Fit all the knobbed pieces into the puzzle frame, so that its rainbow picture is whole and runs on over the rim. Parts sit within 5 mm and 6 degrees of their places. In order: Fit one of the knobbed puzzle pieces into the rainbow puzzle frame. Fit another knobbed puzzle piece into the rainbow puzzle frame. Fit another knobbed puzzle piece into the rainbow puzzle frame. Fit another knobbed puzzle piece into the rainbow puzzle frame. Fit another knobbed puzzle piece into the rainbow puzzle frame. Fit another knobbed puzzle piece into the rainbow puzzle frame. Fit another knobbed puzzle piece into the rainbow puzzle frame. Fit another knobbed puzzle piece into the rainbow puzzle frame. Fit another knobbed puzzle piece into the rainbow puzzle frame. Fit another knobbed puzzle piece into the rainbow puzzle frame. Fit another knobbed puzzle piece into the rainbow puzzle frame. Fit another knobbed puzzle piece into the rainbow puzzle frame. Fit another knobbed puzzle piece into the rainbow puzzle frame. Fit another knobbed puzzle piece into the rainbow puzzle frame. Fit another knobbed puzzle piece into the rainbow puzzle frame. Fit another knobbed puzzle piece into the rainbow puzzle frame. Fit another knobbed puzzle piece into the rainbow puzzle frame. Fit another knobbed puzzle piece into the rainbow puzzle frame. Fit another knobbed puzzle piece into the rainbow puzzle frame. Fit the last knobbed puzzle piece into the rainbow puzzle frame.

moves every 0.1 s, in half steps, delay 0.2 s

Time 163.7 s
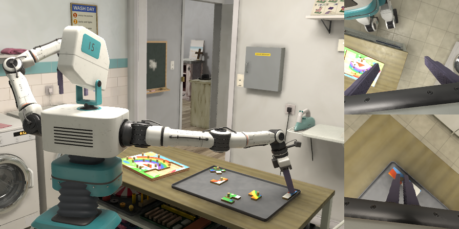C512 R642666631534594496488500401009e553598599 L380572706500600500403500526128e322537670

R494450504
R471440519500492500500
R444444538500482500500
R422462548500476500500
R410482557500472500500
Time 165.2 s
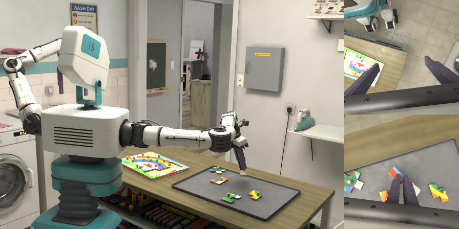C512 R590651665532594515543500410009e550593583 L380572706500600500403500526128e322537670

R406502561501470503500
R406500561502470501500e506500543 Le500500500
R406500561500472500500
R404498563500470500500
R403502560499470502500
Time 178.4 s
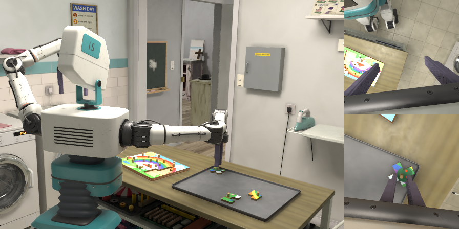C512 R566661699500600500546500589026e548597627 L380572706500600500403500526128e322536670

R500516500
R501532498
R501528498
R500516500
hold
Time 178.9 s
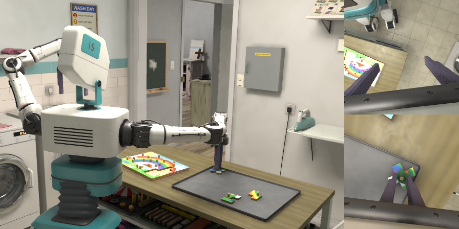C512 R567665699500600500546500589026e549599626 L380572706500600500403500526128e322536670

hold
R500500500500500500474
hold
hold
hold
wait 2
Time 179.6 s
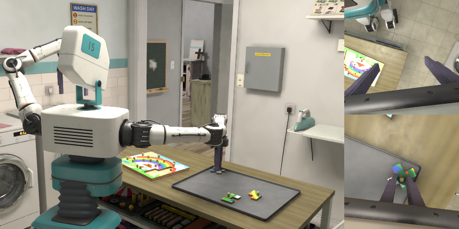C512 R567667699500600500546500589019e549599626 L380572706500600500403500526128e322536670

R500496500
R500474500
R497450501
R486440498500512500500
R474442496500526500500
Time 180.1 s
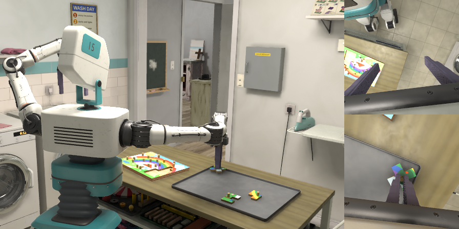C512 R566663699500600500546500589009e549598626 L380572706500600500403500526128e322536670

R468460494500532500500
R464482494500534500500e504490489
R461496495500536500500e506492491
R458498496499538502500
R459500494499538502500
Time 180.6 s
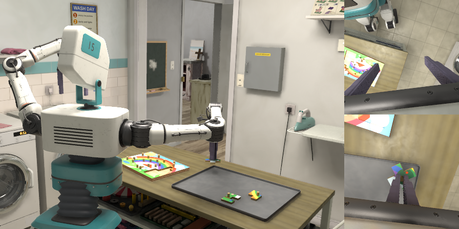C512 R559652698501600500567499574009e549595624 L380572706500600500403500526128e322536670

R461500495500536500500
R461500495500536500500
R461500495499538502500
R461500495499538502500
R459500494500536500500
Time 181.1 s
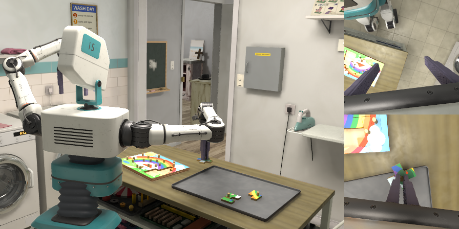C512 R547652696501600500589500546009e550594622 L380572706500600500403500526128e322536670

R459500494500536500500
R461500495499538502500
R461500495499538502500
R461500495500536500500
R461500495500536500500
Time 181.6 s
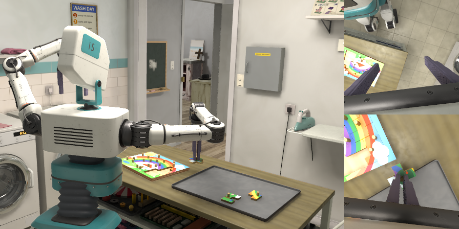C512 R537652695500600500599500512009e550595622 L380572706500600500403500526128e322536670

R461500495500536500500
R461500495500538500500
R461500495499538502500
R461500495499536502500
R461500495500536500500
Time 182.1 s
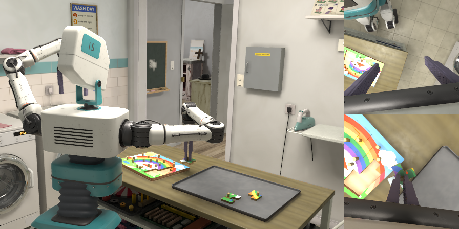C512 R526652694500600500597500477009e550595623 L380572706500600500403500526128e322536670

R459500494500538500500e499492508
R459500494500538500500e496496511
R461500495500536500500e497496512
R463500496500536500500e496498511
R461498495499538502500
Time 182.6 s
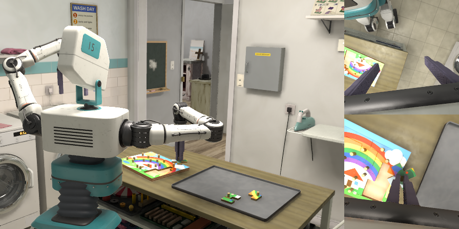C512 R515652692500600500583500445009e549595626 L379572706500600500403500526128e322536670

R459500494499538502500
R461500495500536500500
R461500495500536500500
R461500495500536500500
R461500495500538500500
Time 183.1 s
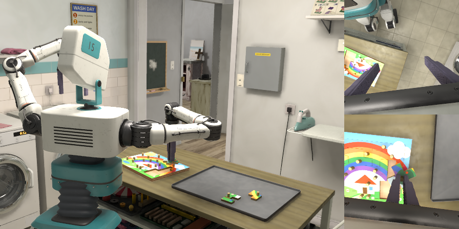C512 R504652691500600500559500419009e547595630 L380572706500600500403500526128e322536670

R461502495500538500500
R461504495499536502500
R465510495499532502500
R471514497500528500500
R477522497500520500500
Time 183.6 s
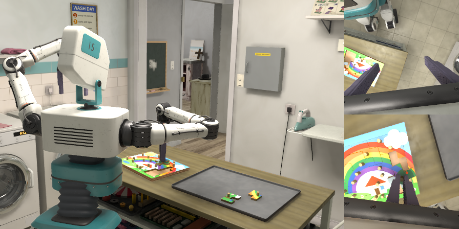C512 R493653689500600500528500404009e545595635 L379572706500600500403500526128e322536670

R486526497500512500500
R496516499500506500500
hold
R500500500
hold
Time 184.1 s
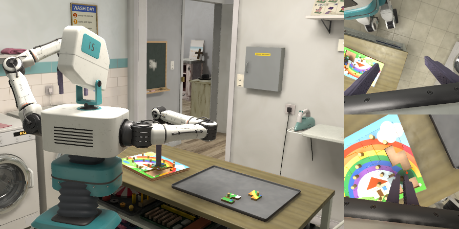C512 R489658689500600500514500401009e544597638 L380572706500600500403500526128e322536670

R500504500
R497518501
R496532500500502500500
R497532501
R497524501
R500518500
R502512501
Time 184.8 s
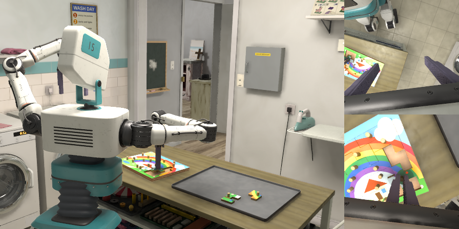C512 R489663689500600500513500401009e543600638 L380572706500600500403500526128e322536670

R502506501
hold
hold
R500502500500500500517
hold
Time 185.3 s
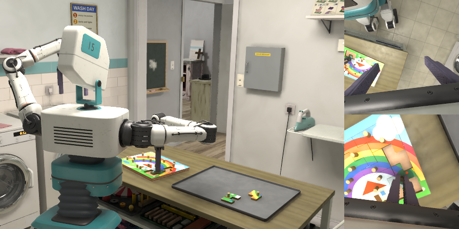C512 R489666689500600500513500401009e543601638 L379572706500600500403500526128e322536670

hold
hold
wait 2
R502486501
R503462499
R520450482
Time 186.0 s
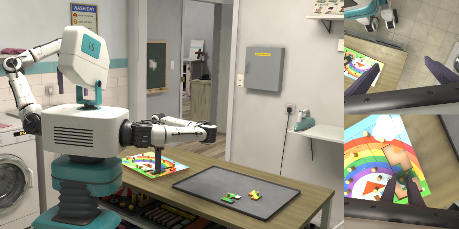C512 R489666689500600500513500401026e544601638 L380572706500600500403500526128e322536670

R550456456500498500500e529476438
R571470436e537478407
R579486428500498500500
R580496429498496499500
R580498429
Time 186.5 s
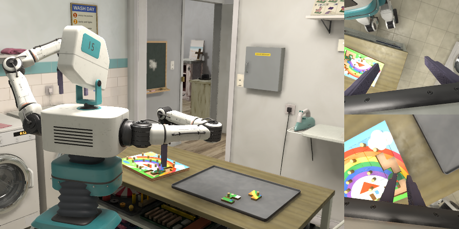C512 R498656681500600501514501401026e549596625 L380572706500600500403500526128e322536670

R580500429498498499500
R580502429498498499500
R580502429498496499500
R580500429
R580500429500498500500
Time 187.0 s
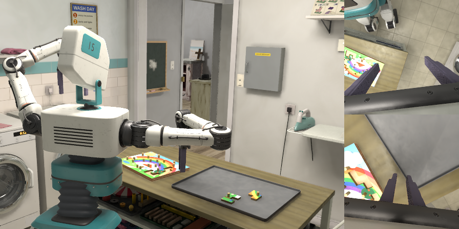C512 R520655661500600500517500401026e552594593 L380572706500600500403500526128e322536670

R580500429500498500500e468496407
R580500429
R580502429499496497500
R580504429
R580504429498498499500
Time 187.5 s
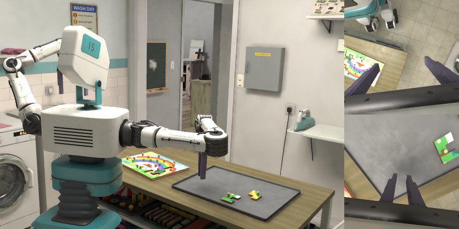C512 R543655641499600501519501402026e544592566 L380572706500600500403500526128e322536670

R576508434498498499500e473498461
R567514441e478506470
R550518456501498498500
R533522472
R517520485
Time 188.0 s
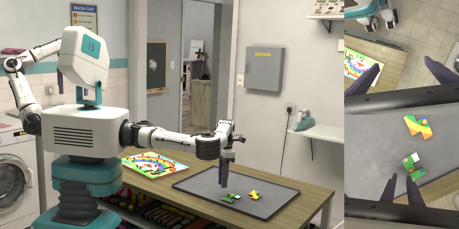C512 R564657623499600500521500402026e536591553 L380572706500600500403500526128e322537670

R506510496
hold
hold
R497516501
R498530499
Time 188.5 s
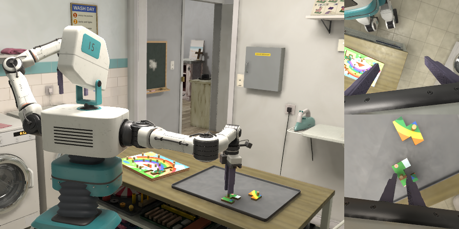C512 R568661619500600500522500402026e534591551 L380572706500600500403500526128e322536670

R500526500
R500516500500498500500
hold
R500502500500500500500
R500500500500500500474
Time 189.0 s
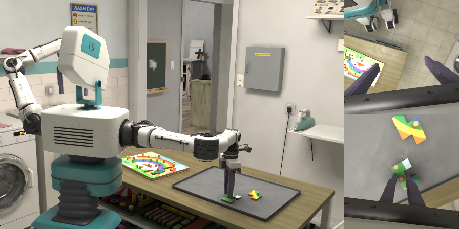C512 R568666618500600500523500403026e535591552 L380572706500600500403500526128e322536670

hold
hold
hold
hold
hold
R502496501
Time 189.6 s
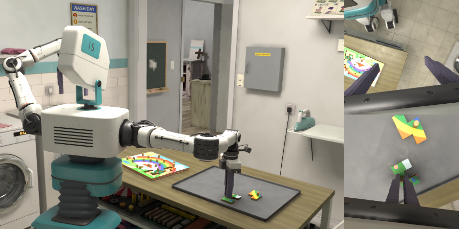C512 R568667618500600500523500403010e535591552 L380572706500600500403500526128e322536670

R502474501
R494450504
R471440519500488500500e504504506
R446444537500476500500e510508513
R430462550499468502500e518506520
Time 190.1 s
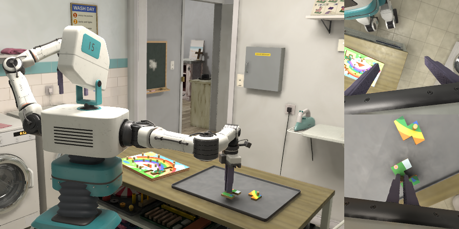C512 R567659619500600500524500403009e534590551 L380572706500600500403500526128e322536670

R419482556499464502500e523500533
R417494557499462502500e527500539
R417500557499462502500e530506542
R417498557502462501500e531504551
R417500557502462501500e533504563
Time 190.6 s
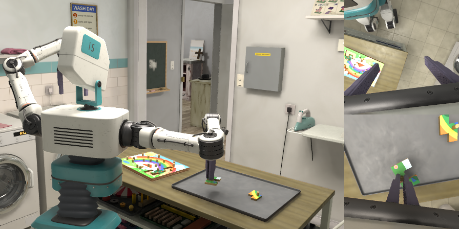C512 R547652634500600499554499416009e539591558 L379572706500600500403500526128e322537670

R417500557499462502500
R417500557499464502500
R417500557502464501500
R417500557502462501500
R418500560501462503500
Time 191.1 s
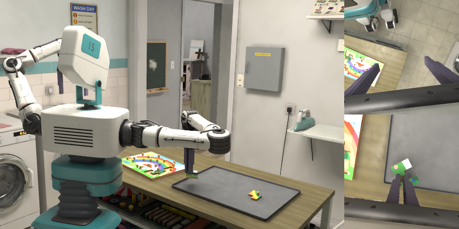C512 R523652649501600499580499440009e549593577 L380572706500600500403500526128e322536670

R418502560499462502500
R417502557500464500500
R417500557502464501500e490500615
R417500557501462503500
R419504556501462503500
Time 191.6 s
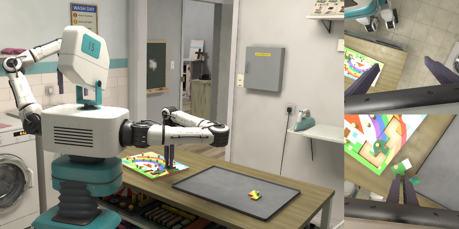C512 R500652665501600499596499472009e552595609 L380572706500600500403500526128e322536670

R426510550502466501500
R437516544502472501500
R455522531502480501500
R475524518502488501500
R491514507
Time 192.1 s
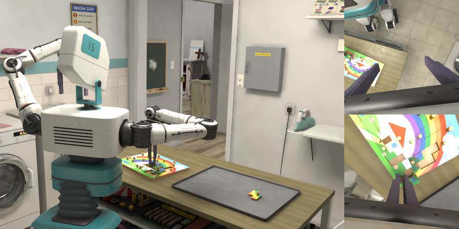C512 R481655679500600500600500504009e544596637 L379572706500600500403500526128e322536670

hold
R500502500
hold
R500502500
R501518498
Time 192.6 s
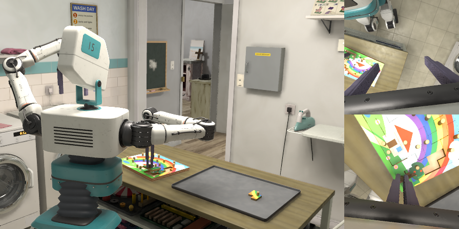C512 R478658680500600500600500507009e542598641 L380572706500600500403500526128e322536670

R501534496
R501532498
R500522500
R500516500
R500512500
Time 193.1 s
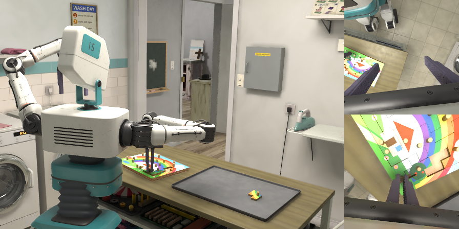C512 R479664680500600500600500507009e542601640 L380572706500600500403500526128e322537670

R500508500
hold
hold
R500502500500500500517
hold
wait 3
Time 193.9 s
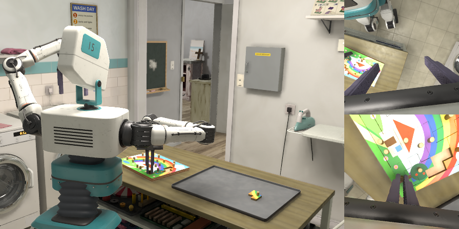C512 R479666680500600500600500507009e542602640 L379572706500600500403500526128e322537670

hold
R501488498
R503464497
R523452490500498500500
R555456475
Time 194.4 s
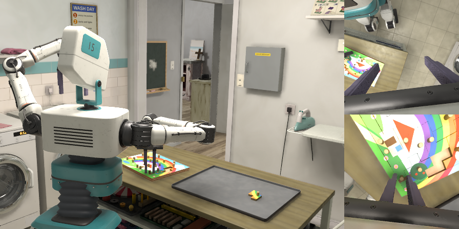C512 R479664680500600500600500507026e542602640 L380572706500600500403500526128e322537670

R580470461498498499500
R590482459498496499500
R593492457500496500500
R593498456500496500500
R595502456
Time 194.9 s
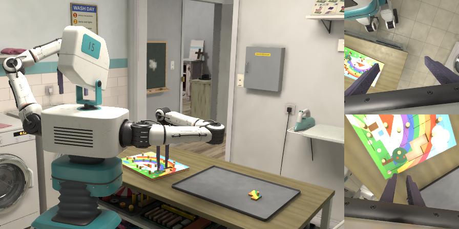C512 R497655672500600500600500510026e550597623 L380572706500600500403500526128e322537670

R594502458498498499500
R593500457498496499500
R593500457
R593500457499496497500
R593500457
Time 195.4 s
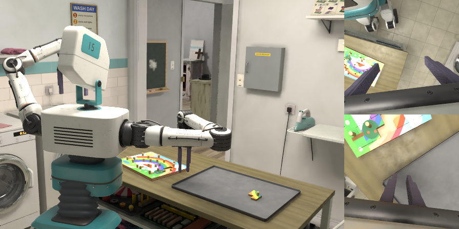C512 R523655659499600500599501513026e552595593 L380572706500600500403500526128e322537670

R593500457500496500500
R593502456500496500500e483496446
R593502456e484502455
R594500458499496497500
R594500458
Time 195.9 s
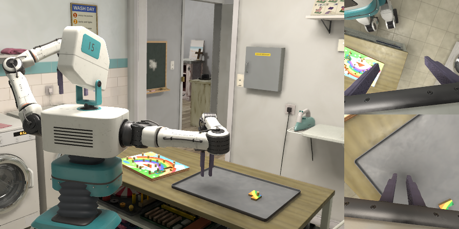C512 R549655647499600500599501516026e548592574 L380572706500600500403500526128e322537670

R593500457500496500500
R593500457500496500500
R593502457499496497500
R593502457499496497500
R594504458e505506509
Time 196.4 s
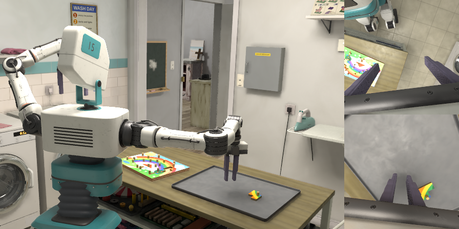C512 R575655636499600500598501519026e545591567 L380572706500600500403500526128e322537670

R589508460501496498500e507510514
R576514466
R558520474499498497500
R536524484
R518520492
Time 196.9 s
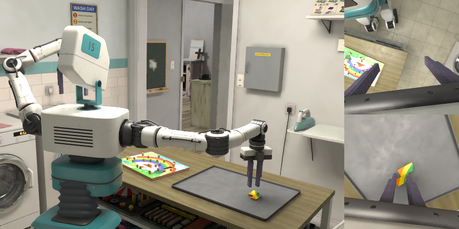C512 R598658625499600500598501522026e546592570 L380572706500600500403500526128e322536670

R507508499
hold
R499500502
hold
R500510500
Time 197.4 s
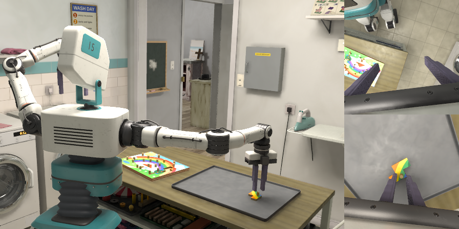C512 R602661623500600500598500522026e547592572 L379572706500600500403500526128e322536670

R501524498
R499530497
R500522500
R500510500
hold
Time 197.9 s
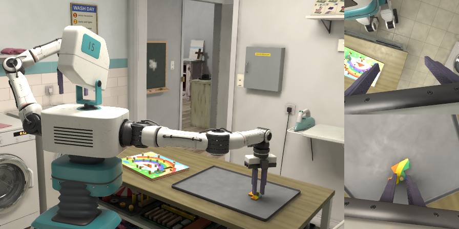C512 R602666623500600499598500522026e547592572 L380572706500600500403500526128e322536670

hold
R500500500500500500474
hold
hold
hold
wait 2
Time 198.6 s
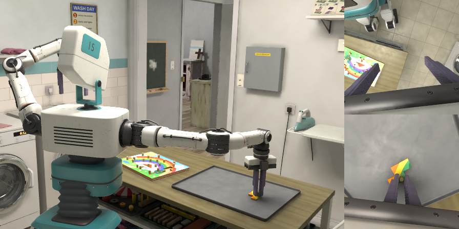C512 R602667623500600500598500522010e547592572 L380572706500600500403500526128e322536670

R500496500
R500474500
R497452503500498500500
R485440511500486500500
R470442520500474500500
R461460527500468500500
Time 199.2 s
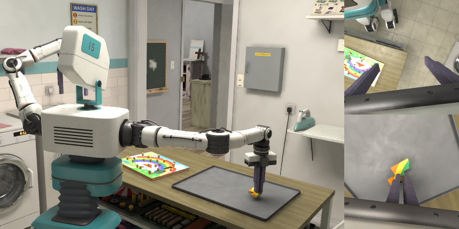C512 R601661623500600500597500523009e547592572 L380572706500600500403500526128e322536670

R457482532499464502500
R456494534499462502500
R456500534499462502500
R455500531500464500500
R455500531502464501500e502506501
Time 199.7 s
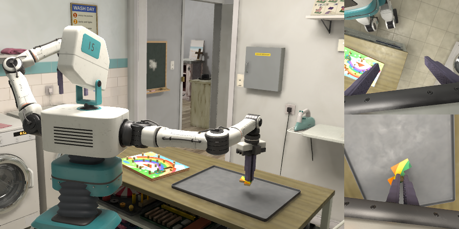C512 R591652631500600500586500551009e546591571 L380572706500600500403500526128e322536670

R455500531501464503500e502508505
R454500533499462502500
R456500534500462500500
R456500534500464500500
R455500531499464502500
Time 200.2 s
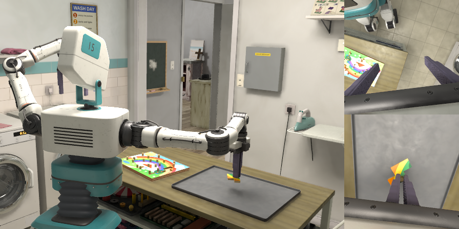C512 R579652640500600500563500578009e547592572 L380572706500600500403500526128e322537670

R455500531501462503500
R454500533502462501500
R456500534500464500500
R457500532500464500500
R457500532499464502500
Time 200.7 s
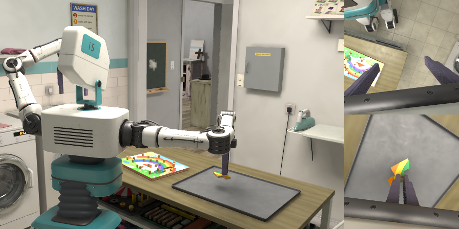C512 R566652649500600500531500595009e548592576 L380572706500600500403500526128e322537670

R455500531500464500500
R454500533502462501500
R456500534502462501500
R457500532499464502500
R455500531499464502500
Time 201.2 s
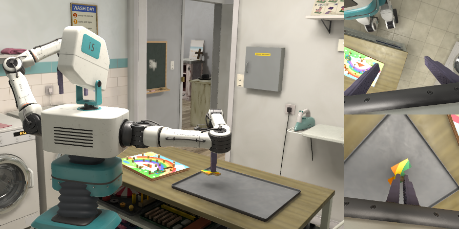C512 R554652658501600500496500600009e551593583 L380572706500600500403500526128e322537670

R455500531500462500500
R455500531500462500500
R457500532500464500500
R456500534500464500500
R454500533502464501500e503498540
